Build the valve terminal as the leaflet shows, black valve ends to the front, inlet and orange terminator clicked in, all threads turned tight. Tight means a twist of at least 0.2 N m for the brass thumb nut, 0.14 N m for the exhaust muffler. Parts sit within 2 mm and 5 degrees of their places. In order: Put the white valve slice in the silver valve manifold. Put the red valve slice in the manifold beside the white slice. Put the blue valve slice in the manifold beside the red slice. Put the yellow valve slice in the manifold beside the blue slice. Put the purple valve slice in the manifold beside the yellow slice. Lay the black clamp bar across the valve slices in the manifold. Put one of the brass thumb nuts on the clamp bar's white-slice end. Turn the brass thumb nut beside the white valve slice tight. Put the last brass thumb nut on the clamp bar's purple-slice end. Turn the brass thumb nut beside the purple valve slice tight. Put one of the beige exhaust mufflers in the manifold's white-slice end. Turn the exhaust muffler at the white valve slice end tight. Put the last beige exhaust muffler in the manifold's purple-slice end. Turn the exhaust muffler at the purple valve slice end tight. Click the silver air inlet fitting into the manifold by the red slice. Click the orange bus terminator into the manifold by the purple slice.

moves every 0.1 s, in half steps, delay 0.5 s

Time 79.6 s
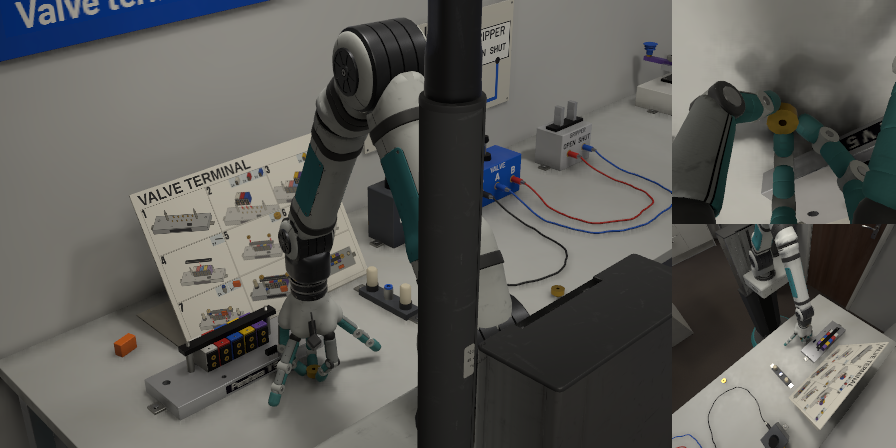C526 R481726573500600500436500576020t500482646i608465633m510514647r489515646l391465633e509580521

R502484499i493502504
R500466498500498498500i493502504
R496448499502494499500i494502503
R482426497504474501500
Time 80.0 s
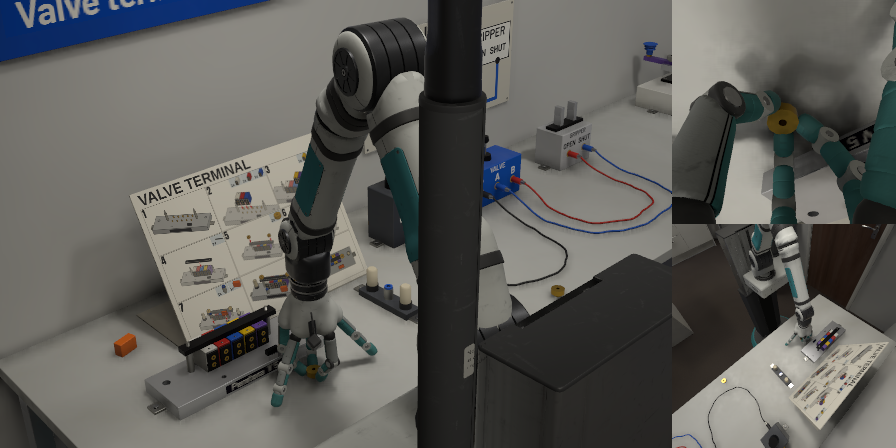C526 R481726573500600500436500576020t500482647i602467638m510514647r489515646l398467639e509580521

R470416496505450503500
R459426498510430502500
R453444496515418504500t500509496i499500501m495493496r505495497
R452460496518412503500t500510495m495492495r506494496
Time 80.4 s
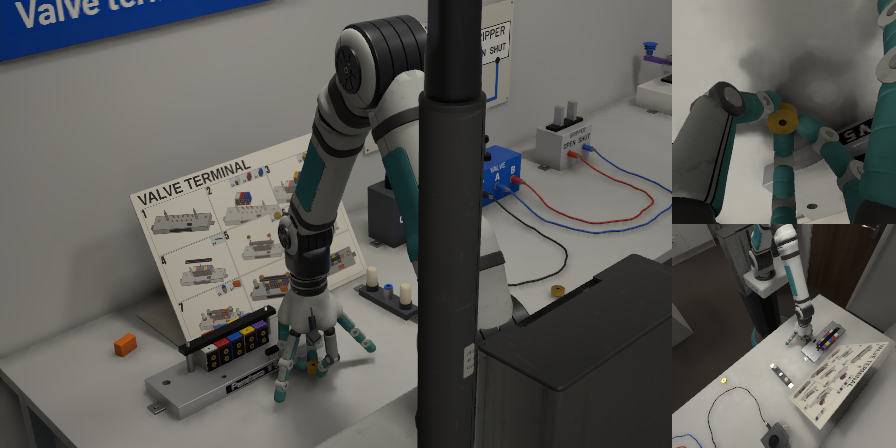C526 R481722573500600500435500576020t500482647i594469643m510514647r489515646l400467640e510578519

R453470496518412501500m494491495
R453478496519412499500r506493496
R453482496517412496500
R453486496514412493500
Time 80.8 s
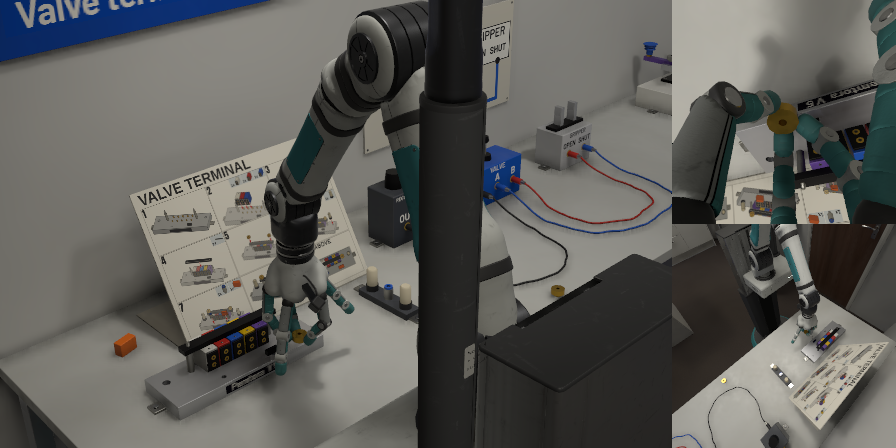C526 R475706572498600505413496550020t500482647i590471645m510514647r489515646l400467640e513571508

R453488498513414491500
R453492498509414488500
R453494498506412485500
R453496498503412482500
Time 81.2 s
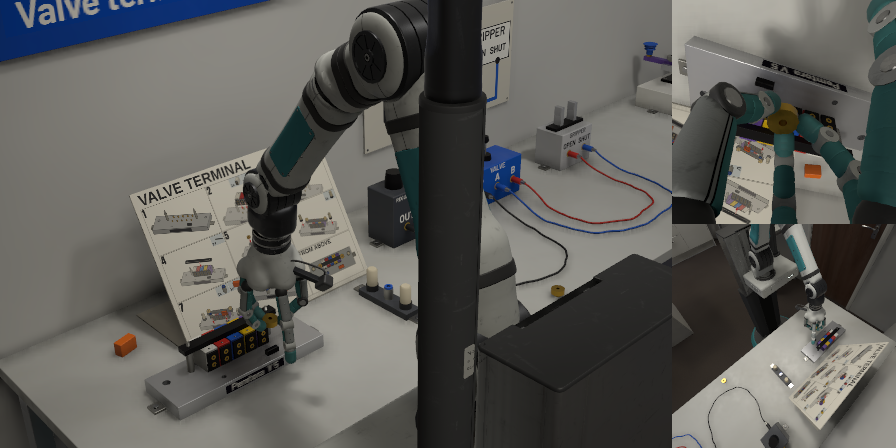C526 R463699572490598515402493484020t500482647i589471645m510514647r489515646l400467640e514569501

R453498498499412481500
R453500498496414483500
R452504500494414484500
R452508500492414483500
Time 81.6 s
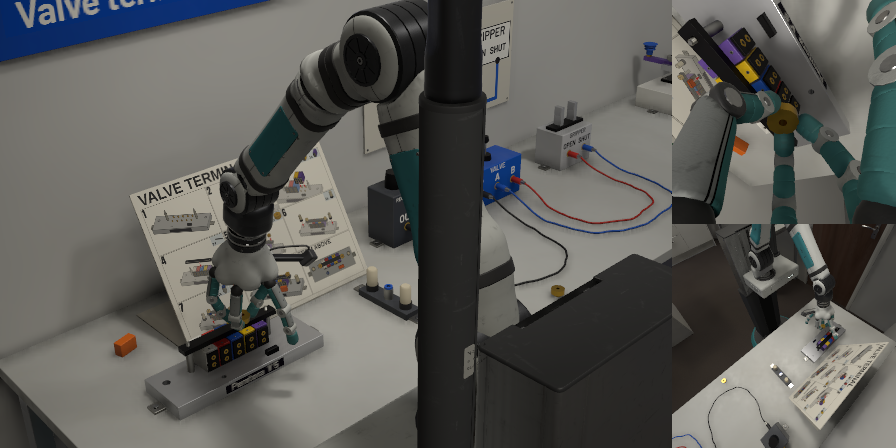C526 R452697571487598517432504426020t500482647i589471645m510514647r489515647l400467640e511570502

R455512499491420485500
R468516498494444492500
R482518499497468497500
R494514500
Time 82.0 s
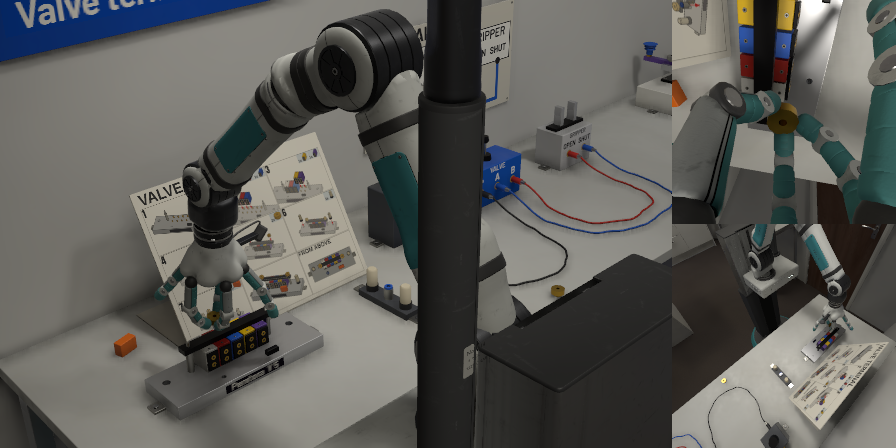C526 R441697571492599509494508401020t500482647i589471645m510514647r489515647l400467640e503574506

R500510500t500508496m495493496r505494496
R502504500t500507497m496494497r504495497
R504500499
hold
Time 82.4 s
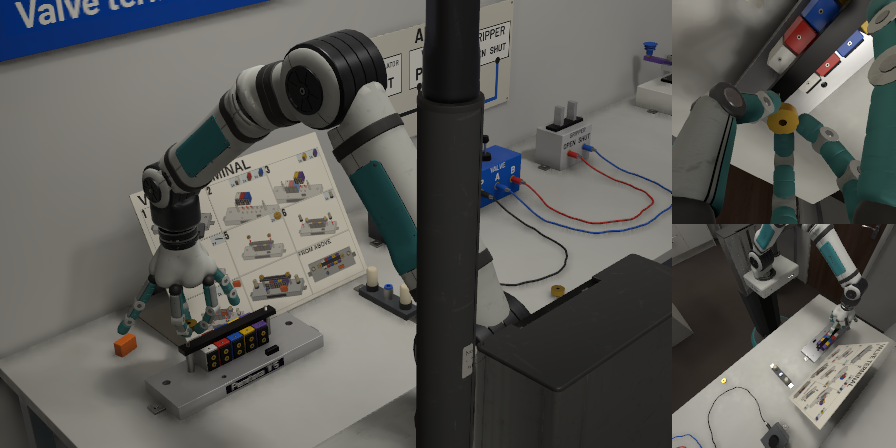C526 R431701571501600501551500414020t500482647i589471645m510514647r489515647l400467640e493582513

Rt500507496
R502498500500498500500
R502500500
R504504501502500500500
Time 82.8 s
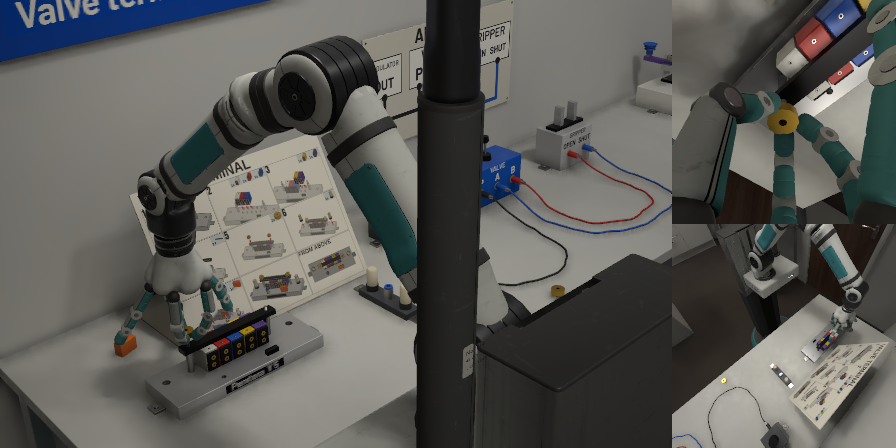C526 R430703571501600500553500415020t500482647i589471645m510514647r489515647l400467640e492583513

R504508501
R502508499
R502510499
R502508499
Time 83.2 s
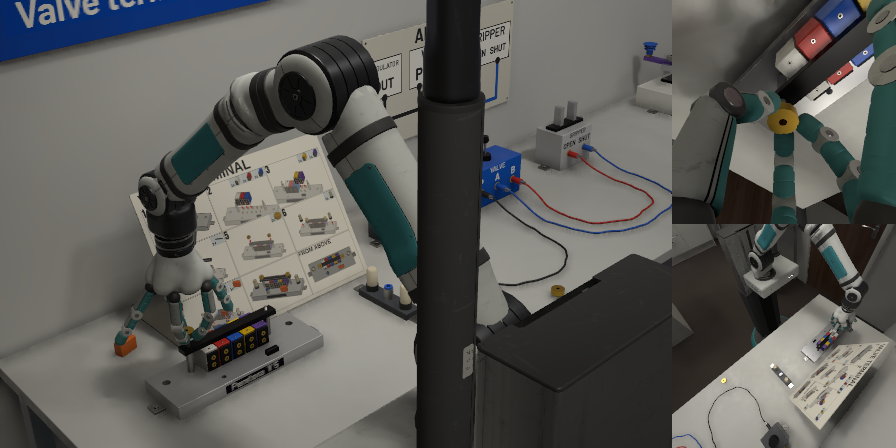C526 R430703571501600500554500416020t500482647i589471645m510514647r489515647l400467640e492583513

R504504501
hold
hold
R502500499500544500500t500509496m495493496r505495496
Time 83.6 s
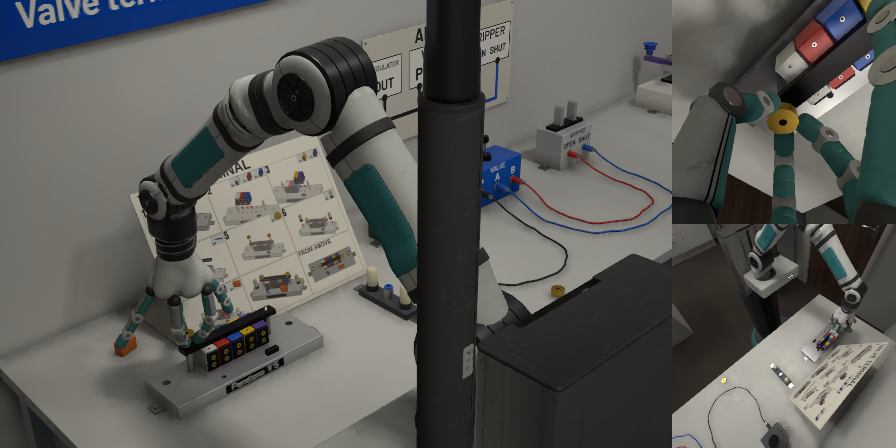C526 R430705571501600501554501416020t500482647i589471645m510514647r489515647l400467640e492583513

R502500499500588500500t500510495m494492495r506493496
R502500499500602500500
R502500499500602500500r505493496
R502500499500604500500
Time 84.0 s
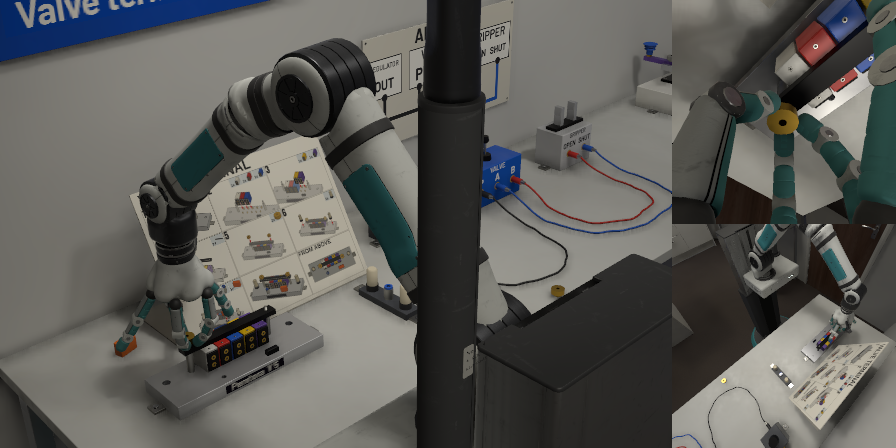C526 R430706571501600501554501416020t500482647i589471645m510514647r489515646l400467640e491584514

R502498499500604500500
R502498500500604500500
R502500500500604500500
R502498500500604500500
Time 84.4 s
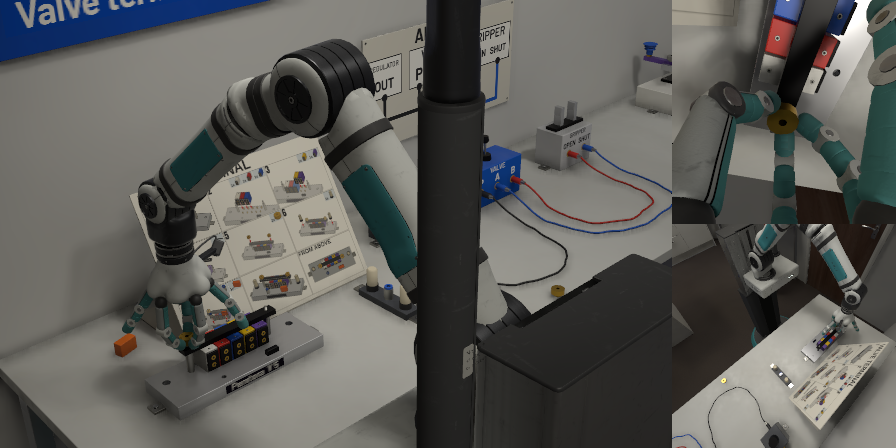C526 R430706571501600501495501400019t500482647i589471645m511513647r490514646l400467640e491584514

R502498500500604500500
R502500500500604500500
R502500500500604500500
R502498500500604500500
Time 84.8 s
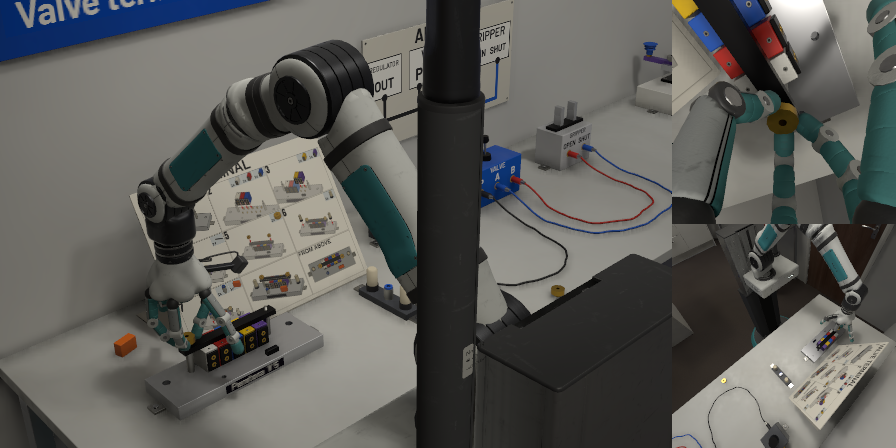C526 R430706571502600499425501433019t500482647i589471645m510514647r490514646l400467640e491584514

R502498500500604500500
R502498500500604500500
R502498500502604500500
R502498500502602500500
